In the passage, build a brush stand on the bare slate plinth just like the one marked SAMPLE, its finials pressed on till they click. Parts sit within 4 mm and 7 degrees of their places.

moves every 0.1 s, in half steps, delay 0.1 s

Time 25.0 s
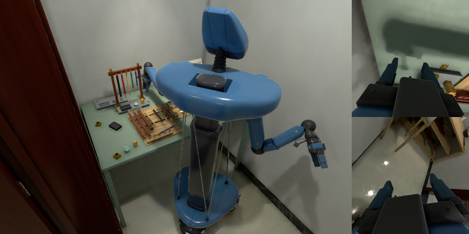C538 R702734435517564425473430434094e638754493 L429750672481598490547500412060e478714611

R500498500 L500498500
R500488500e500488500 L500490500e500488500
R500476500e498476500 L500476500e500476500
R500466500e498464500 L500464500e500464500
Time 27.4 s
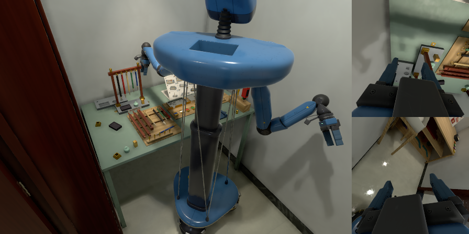C538 R702692435517564425473430434094e638711493 L429708673481598490547500412060e478671611

hold
hold
L513488509503508510519
L526480515506516519500
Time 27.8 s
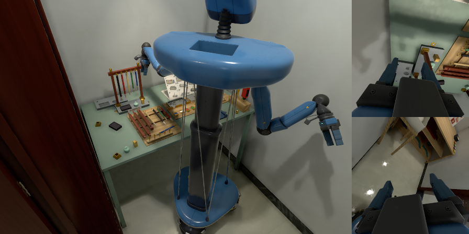C538 R702691435518564425473430434094e638711493 L430707673478597491545502411060e479672611

L535488504505508526500
L535498488505494530500
L536506478509486529500
L533508470513482525500
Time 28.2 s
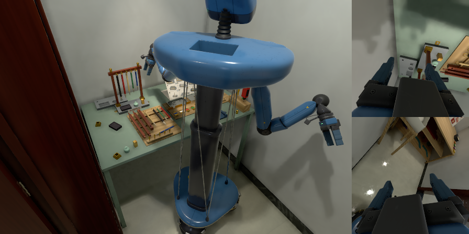C538 R702691435517564425473430434094e638711493 L438706672458591496544516412079e490684606

L532510462518480520500
L532510458522478516500
L532512458525478509500
L532514458527480505500
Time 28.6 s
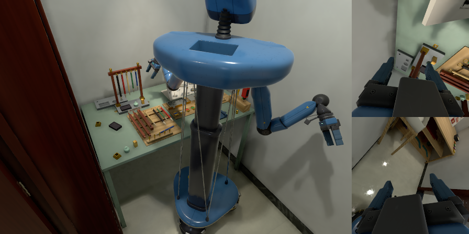C538 R702691435518564425473430434094e638711493 L445708663448585503555536425079e498697595

L531516456528482499500
L531518456529484493500
L531520456529486489500
L534522458527486485500
